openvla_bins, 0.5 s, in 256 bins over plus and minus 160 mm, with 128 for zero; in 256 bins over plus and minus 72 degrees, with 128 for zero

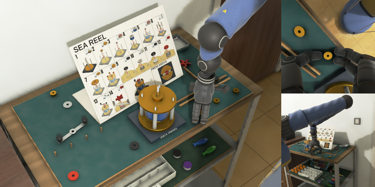R 220 76 1358, -1 69 72, -17 71 -68, 31, tips 0 -28 158, 15 26 160, -15 26 160. Base. Camera 1039, 1 -69 -72

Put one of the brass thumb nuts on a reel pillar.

128 127 127 128 128 128 34 128 133 128 128 122 128 128 123 127 128 128 128
